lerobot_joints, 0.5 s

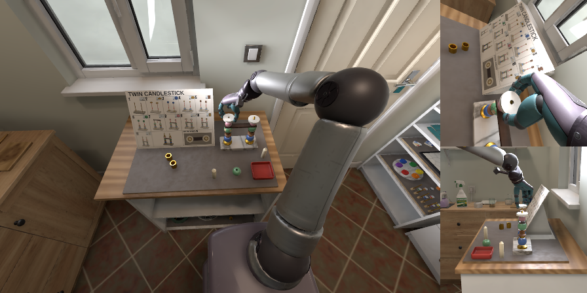R joints 25 35 31 86 19 43 -68, 610 65 218, 0 0 -100, 60 80 0, 46, tips 15 15 125, 24 76 125, 6 76 125, -10 40 58, -21 39 53. Torso joints 704. Base. Head -4 52. Camera 18 148 753, 62 -4 -78, -7 -100 0
{"j1.pos": 25.2, "j2.pos": 34.6, "j3.pos": 30.6, "j4.pos": 85.9, "j5.pos": 19.3, "j6.pos": 43.0, "j7.pos": -67.8, "grip.pos": 48, "thumb_x.pos": 14.7, "thumb_y.pos": 15.5, "thumb_z.pos": 124.6, "index_x.pos": 24.5, "index_y.pos": 76.4, "index_z.pos": 125.5, "middle_x.pos": 6.5, "middle_y.pos": 76.4, "middle_z.pos": 125.3, "ring_x.pos": -9.5, "ring_y.pos": 40.1, "ring_z.pos": 58.2, "little_x.pos": -21.1, "little_y.pos": 39.4, "little_z.pos": 53.4, "t1.pos": 703.5, "forward.pos": 0.0, "left.pos": 0.0, "turn_left.pos": 0.0, "pan.pos": -4.1, "tilt.pos": 51.6}

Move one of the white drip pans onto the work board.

{"j1.pos": 25.4, "j2.pos": 29.2, "j3.pos": 35.0, "j4.pos": 92.9, "j5.pos": 21.4, "j6.pos": 43.4, "j7.pos": -70.7, "grip.pos": 33, "thumb_x.pos": 16.9, "thumb_y.pos": 44.5, "thumb_z.pos": 117.6, "index_x.pos": 22.7, "index_y.pos": 60.7, "index_z.pos": 122.5, "middle_x.pos": 6.2, "middle_y.pos": 61.3, "middle_z.pos": 121.2, "ring_x.pos": -9.6, "ring_y.pos": 41.0, "ring_z.pos": 56.6, "little_x.pos": -21.2, "little_y.pos": 40.7, "little_z.pos": 51.7, "t1.pos": 703.5, "forward.pos": -0.2, "left.pos": 0.1, "turn_left.pos": 0.0, "pan.pos": -4.1, "tilt.pos": 51.6}
